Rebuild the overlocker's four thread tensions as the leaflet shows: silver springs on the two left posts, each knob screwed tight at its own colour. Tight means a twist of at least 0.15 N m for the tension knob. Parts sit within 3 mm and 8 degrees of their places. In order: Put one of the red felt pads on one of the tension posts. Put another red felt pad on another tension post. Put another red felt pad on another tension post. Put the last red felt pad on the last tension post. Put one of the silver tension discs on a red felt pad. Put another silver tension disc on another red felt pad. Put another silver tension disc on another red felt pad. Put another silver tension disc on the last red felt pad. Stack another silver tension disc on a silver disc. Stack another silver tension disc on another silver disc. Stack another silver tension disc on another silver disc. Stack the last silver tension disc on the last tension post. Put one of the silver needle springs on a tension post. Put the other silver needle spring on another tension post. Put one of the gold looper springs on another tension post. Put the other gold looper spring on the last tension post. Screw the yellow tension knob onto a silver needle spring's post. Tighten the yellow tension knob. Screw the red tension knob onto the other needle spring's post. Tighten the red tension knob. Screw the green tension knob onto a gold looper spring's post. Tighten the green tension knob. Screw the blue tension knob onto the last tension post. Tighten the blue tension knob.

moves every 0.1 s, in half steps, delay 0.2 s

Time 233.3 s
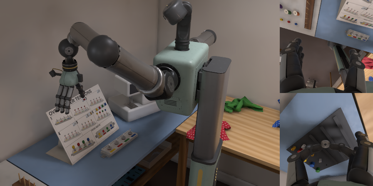C525 R606741793499600500539500408018t500479629i523582643m500515630r477587641e608631727 L435652551499600501539499592126t500576645i523426647m500426647r477426647e474577490

hold
hold
hold
hold
hold
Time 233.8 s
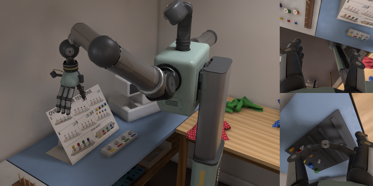C525 R605742793500600500539500408018t500479629i523582643m500515630r477587641e609631727 L433653552500600500539500592126t500576645i523426647m500426647r477426647e474577490

hold
hold
R492488488
R483476472
R468472444
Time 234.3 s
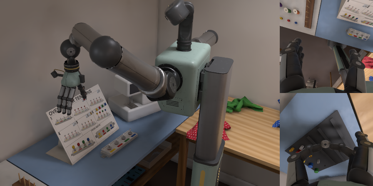C525 R606741792500600500539500408018t500479629i523582643m500515630r477587641e609631727 L434652552500600501539499592126t500576645i523426647m500426647r477426647e475577489

R450474419
R438476407
R433478401e549490463
R432480401e536500468
R432482401e529498476
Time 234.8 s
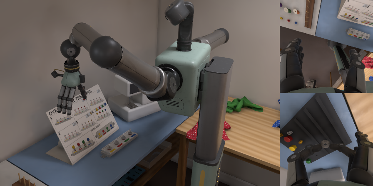C525 R594735774500600501539500408018t500479629i523582643m500515630r477587641e623626718 L435652551500600501539499592126t500576645i523426647m500426647r477426647e475577489

R434482398e520500480
R433482399e511498491
R434486398e503506497
R432488401498502501500
R434496398
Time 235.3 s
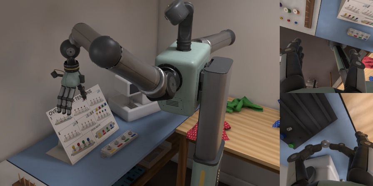C525 R575730747500600501539501408018t500479629i523582643m500515630r477587641e630626711 L434652552500600501539500592126t500576645i523426647m500426647r477426647e475577490

R429496400
R427500406
R420498409
R415498413
R412500417
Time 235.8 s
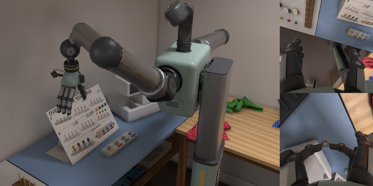C525 R555729720500600500539500408018t500479629i523582643m500515630r477587641e623626718 L434652552500600501539499592126t500576645i523426647m500426647r477426647e475578490

R411500419
R411498419e363524551
R415498418e353518540
R414498411e338516525
R420498409498502501500e334506507
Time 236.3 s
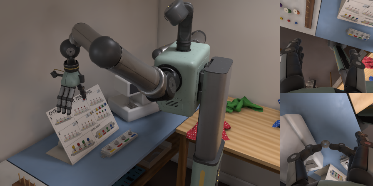C525 R531729698500600500539500408018t500479629i523582643m500515630r477587641e593633733 L434652552500600501539500592126t500576645i523426647m500426647r477426647e475577490

R422498404e327484490
R427498406e327468471
R428500403e329464452
R428506403e342474437
R430510409
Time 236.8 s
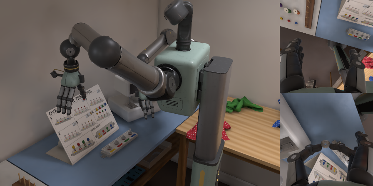C525 R509729673500600500538500407018t500479629i523582643m500515630r477587641e547632733 L434652552500600501539500592126t500576645i523426647m500426647r477426647e475577489

R437520419
R450534433
R470544457
R487548480
R498540495
